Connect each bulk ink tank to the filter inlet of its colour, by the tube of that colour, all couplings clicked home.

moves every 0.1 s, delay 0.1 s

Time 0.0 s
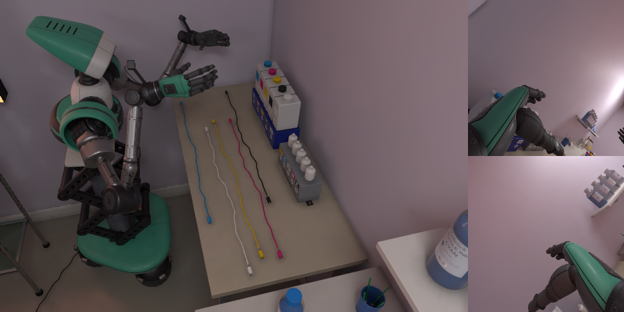C544 R473650505565491575571474435096t515488623i521606624m504606625r487607622l472604602e409731438 L477688619525495403407528475096t515512623i521394624m504394625r487393622l472396602e396763631

hold
B501496501
B505486502
B510473504
B514461506
B518451508
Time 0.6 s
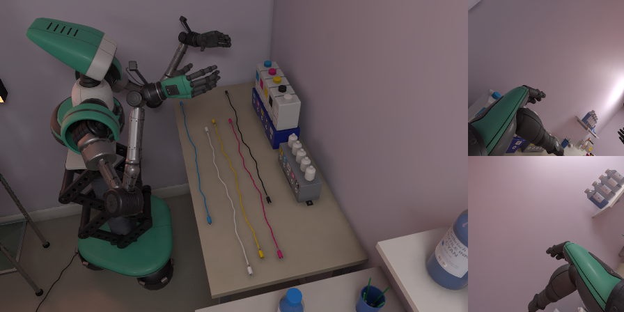C544 R476650500565491576572473436096t515488623i521606624m504606625r487607622l472604602e412731433 L480688614526494404408528474096t515512623i521394624m504394625r487393622l472396602e398763626

B520444509
B521441510
B521441510
B520445509
L500500501 B517453507
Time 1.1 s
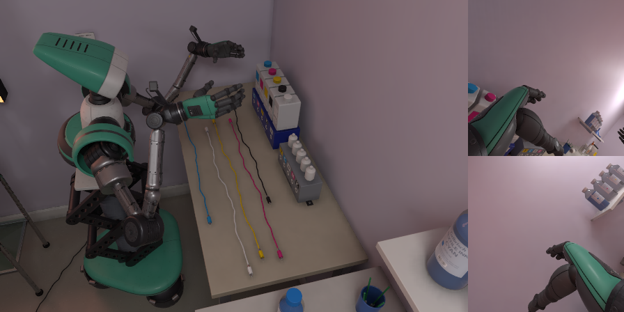C544 R494650476562491578574474438096t515488623i521606624m504606625r487607622l472604602e431731409 L495688590529495404408528471096t515512623i521394624m504394625r487393622l472396602e411763602

R499499502 B513464505
B509477504
hold
hold
hold
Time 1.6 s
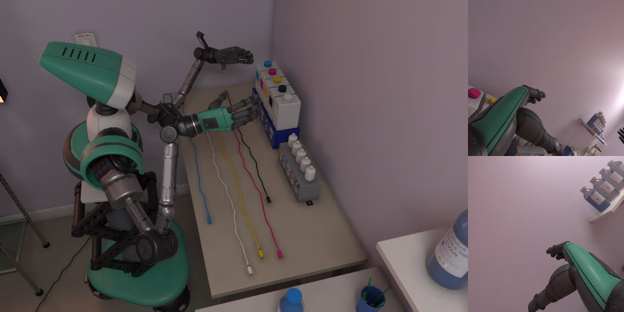C544 R503651466561491579575474439096t515488623i521606624m504606625r487607622l472604602e443731396 L502688580530495405409528470096t515512623i521394624m504394625r487393622l472396602e419763588

hold
hold
hold
hold
hold
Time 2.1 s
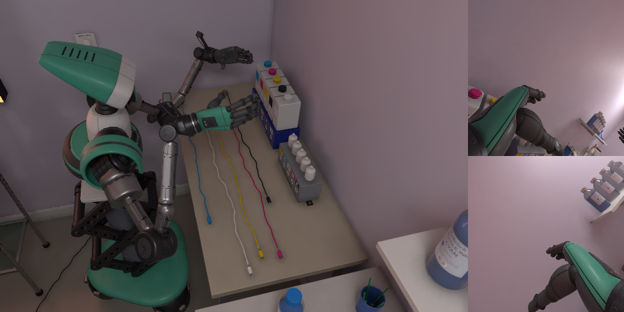C544 R503650466561491579575474439096t515488623i521606624m504606625r487607622l472604602e443731396 L502688580530495405409528470096t515512623i521394624m504394625r487393622l472396602e419763588

R498498501 L499498501e497499505
R498492499e491486492 L499492500e483491525
R498483499500500499500e483471486 L498483499e470477540
R497476500e480463486 L497477500500500499500e467466541
R497477500e483465490 L497478501e472463532
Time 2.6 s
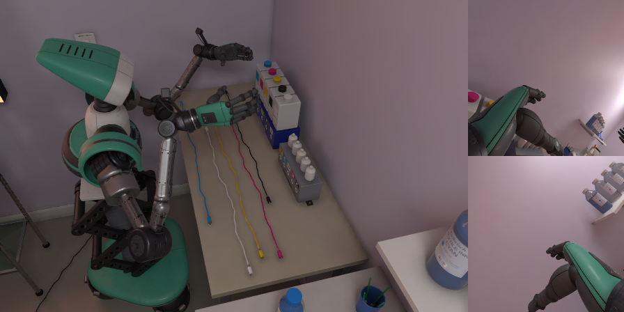C544 R502645466561491579575473439096t515488623i521606624m504606625r487607622l472604602e440725393 L501683580530495405409528470096t515512623i521394624m504394625r487393622l472396602e413759597

R501484500500500501500e487472492 L501486502e478469524
R504494500e491482494 L503495501500499501500e483479519
Le490491512
R502502501 L502502500500500501500
R500499500
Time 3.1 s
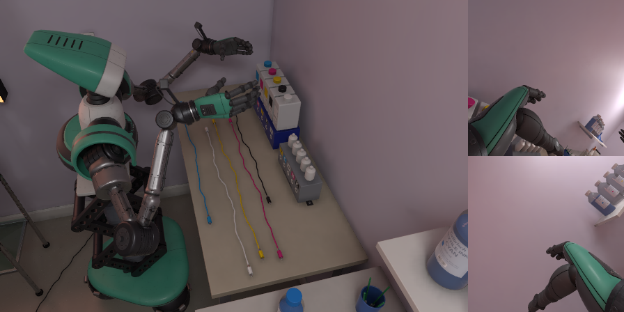C544 R503640467561491579575474439096t515488623i521606624m504606625r487607622l472604602e433713390 L501678581531495405409528469096t515512623i521394624m504394625r487393622l472396602e402746609

hold
hold
Li499500500m500504500
Li498500500m500524497r500516501l500505502
Li496500500m501551480r500543492l502529507
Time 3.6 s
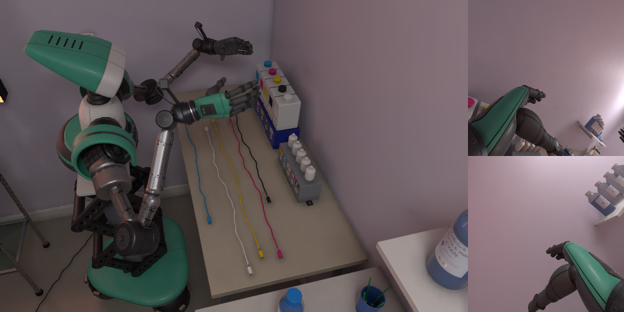C544 R503640467561491579575474439096t515488623i521606624m504606625r487607622l472604602e433713389 L501678581530495405409528470096t515512623i521394624m504396625r487393622l472396602e402746610

Li495500500m502555456r502563465l506558492
Lm502536456r503549448l507559464
Lm501513472r502524457l505535455
Lr501504479l501508465
Lm500501495l500500488
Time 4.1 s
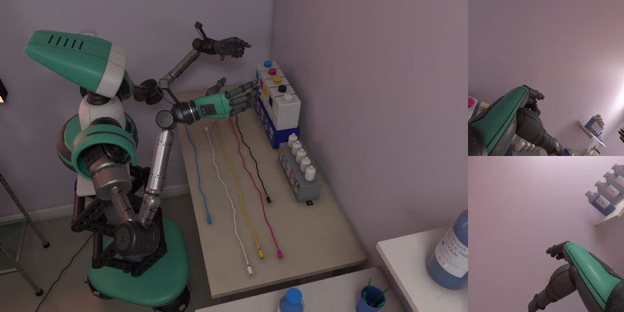C544 R503640467561491579575474439096t515488623i521606624m504606625r487607622l472604602e433713389 L501678581530495405409528470071t515512623i515396624m506455579r490460575l479462575e402746610

Lr500500498l500500495
Ri499500500m500496500 Lr500499496
Ri497500500m500476497r500484501l500495502 Ll501500498
Ri496500500m501449480r500456492l502471507 Lr500500498l501499499
Ri495500500m502444456r502437465l506442492 Lr500500499
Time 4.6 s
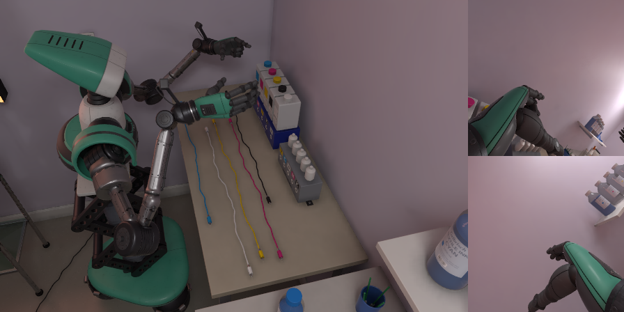C544 R503640467561491579575474439095t515488623i519606624m504591624r487598623l472601604e433713389 L501678581530495405409528470071t515512623i515396624m506456575r490460566l479461560e402746610

Rm502464456r503451448l507441464
Rm501487472r502477456l505465455
Rr501496479l501491468
Rm500499495l500500488
Rr500500498
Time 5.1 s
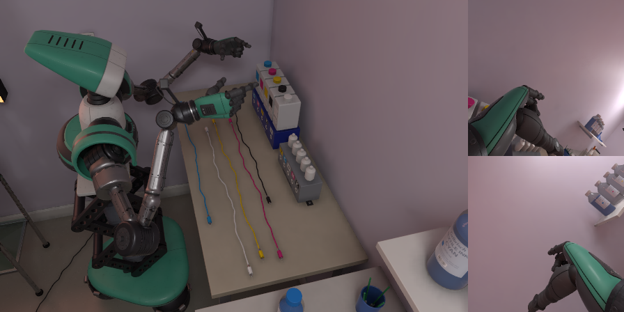C544 R503640467561491579575474439072t515488623i515605624m506544578r490539570l478538565e433713389 L501678581530495405409528470071t515512623i515396624m506456575r490460566l479461560e402746610

Rr500501496l501501496
Rr500500498l501500498
Rr500500498l500500498
Rr500500499l500500499 L500498500499500500500
L499494500496501500500e499498502
L498486499491502501500e499495505
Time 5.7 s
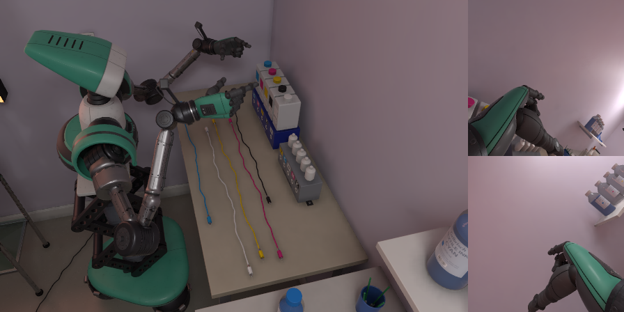C544 R503640467561491579575474439072t515488623i515605624m506544575r490539566l479538561e433713389 L501678581530495405409528469071t515512623i515396624m506456575r490460566l479461560e403746610

L496477498485504502500e499493507
L495470498479506503500e499490509
L495464500473508505500e498487511
L495461504468510507500e497485513
L495459509462512509500e496483514
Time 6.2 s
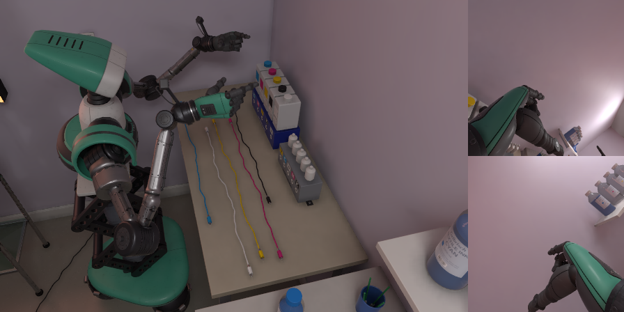C544 R503640467561491579575474439072t515488623i515605624m506544575r490540566l479539560e433713389 L499665580523467408405514471071t515512623i515396624m506456575r490460566l479461560e402741614

L497462516457513512500e494481516
L501466523453514514500e492479517
L506475531449515516500e491477517
L510485539445515518500
L514500547441514520500
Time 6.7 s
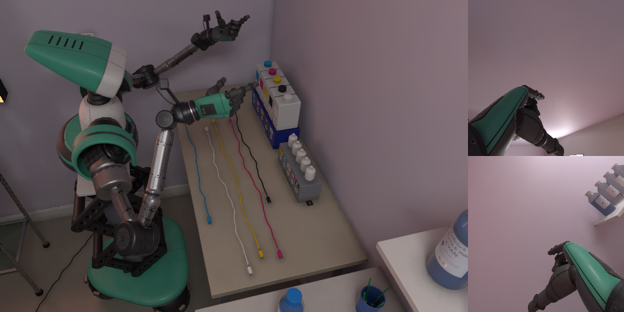C544 R503640467561491579575474439072t515488623i515605624m506544575r490540566l479539560e433713389 L499644591519414453402479499071t515512623i515396624m506456575r490460566l479461560e399731622

L515515553438511520500e484475515
L514531557437507519500e482474514
L509545560436502517500e481474513
L502558559436496516500e481476511
L492567556438490514500e479477510
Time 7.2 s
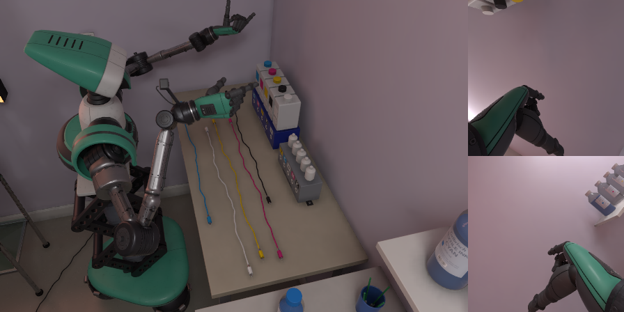C544 R503640467561491579575474439072t515488623i515605624m506544575r490540566l479539560e433713389 L507655623547426547415475546071t515512623i515396624m506456575r490460566l479461560e390718629

L481571551441485512500e479478508
L470572545445480510500e479481506
L462569537451477508500e481484504
L457564529457475506500e481487503
L455556522464474505500e484489502
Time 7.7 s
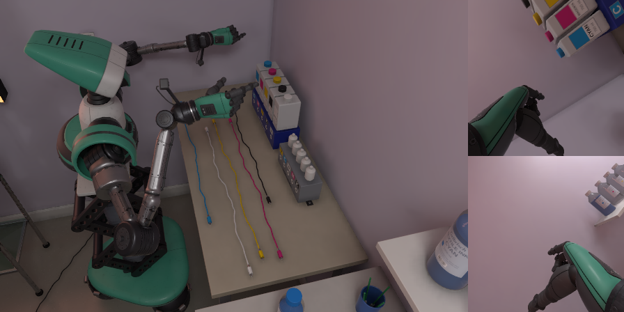C544 R503640467561491579575474439072t515488623i515605624m506544575r490540566l479539560e433713389 L497690648536505593407501536071t515512623i515396624m506456575r490460566l479461560e379708633

L457546516470475505500e487491501
L461537510476478504500e488492501
L468527505482482503500
L477518502488486502500
L486510501493491502500
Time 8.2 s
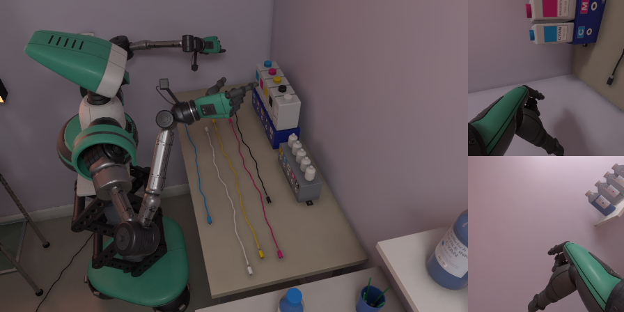C544 R503640467561491579575474439072t515488623i515605624m506544575r490540566l479539560e433713389 L472720657493559580401503489071t515512623i515396624m506456575r490460566l479461560e371703634

hold
hold
hold
hold
hold
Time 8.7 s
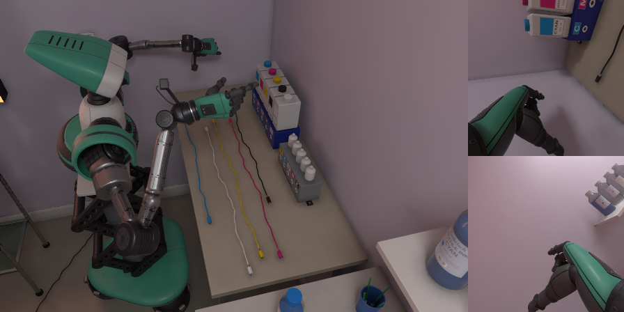C544 R503640467561491579575474439072t515488623i515605624m506544575r490540566l479539560e433713389 L468722657486564575402500482071t515512623i515396624m506456575r490460566l479461560e370703634

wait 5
R500500501
R501501503501498501500
R502503508504494503500
R503506514508489505500e503504503
R504507520511484507500e504506503
R504509524515479509500e505508505
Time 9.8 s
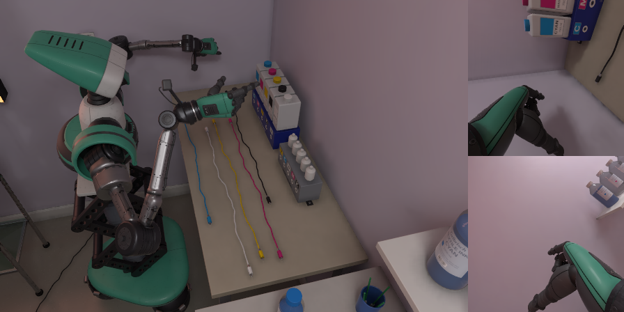C544 R503641469557490582579478443072t515488623i515605624m506544575r490540566l479539560e434714390 L469722657486564576402500482071t515512623i515396624m506456575r490460566l479461560e370703634

R502509528519474512500e508509508 L500500499
R501507531524471515500e510511509
R500503531529468518500e511511510
R499500528534466521500e511513511
R501497523538464523500e512514513
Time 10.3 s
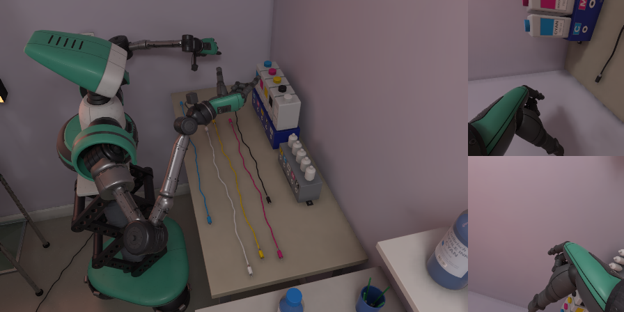C544 R503644485518463591598515487072t515488623i515605624m506544575r490540566l479539560e439719394 L469722657486564576402500482071t515512623i515396624m506456575r490460566l479461560e371703634

R505494517543463527500e513514515
R513493510547464531500e514513517
R523495502550465534500e515513519
R536503497552467538500e516513520
R548514493554469541500e515513523
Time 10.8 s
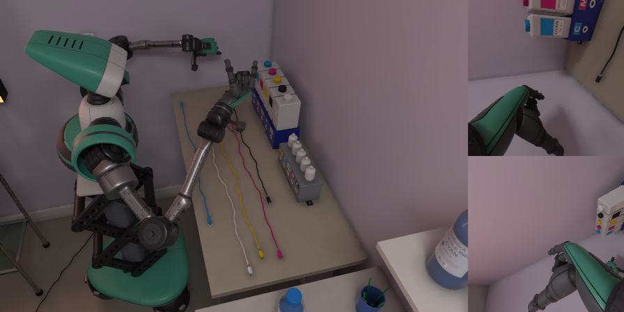C544 R507639491505410543564536568072t515488623i515605624m506544575r490540566l479539560e446726403 L469722657486564576402500482071t515512623i515396624m506456575r490460566l479461560e371703634

R558530494555473544500e515512525
R565550497554478547500e515511525
R567569503552483549500e514509525
R562587511549489550500e513507526
R551602518545494551500e513506527
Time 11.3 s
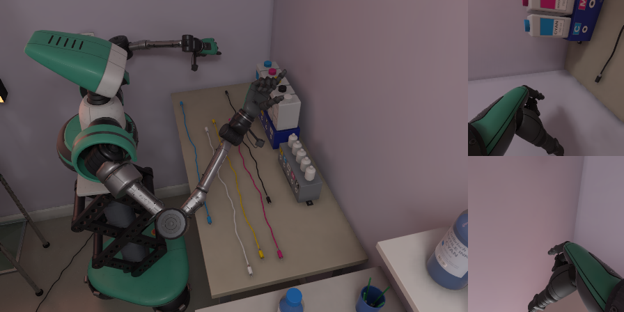C544 R539659487572435475514478597072t515488623i515605624m506544575r490540566l479539560e454732415 L469722657486564576402500482071t515512623i515396624m506456575r490460566l479461560e371703634

R535613524540499551500e512505526
R518618526534505550500e511504526 L500500500
R503611520526511547500e510500524
R494595506516516540500e510495519
R489574488507520533500e509491512
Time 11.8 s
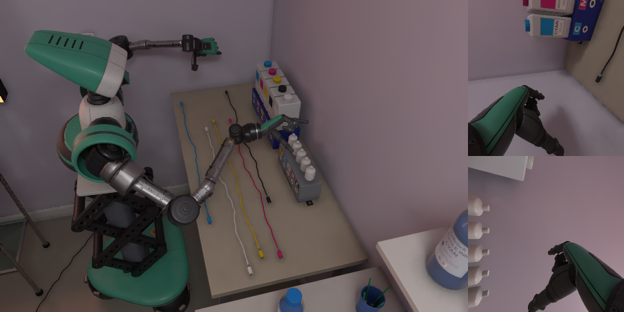C544 R556713497588527461547446570072t515488623i515605624m506544575r490540566l479539560e459734429 L469722657486564576402500482071t515512623i515396624m506456575r490460566l479461560e371703634

R487555476500522527500e509489509
R485542473497521523500e508489507
R483534474496520519500e507490506
R483526476496518516500e506491505
R483519480496515513500e505492505
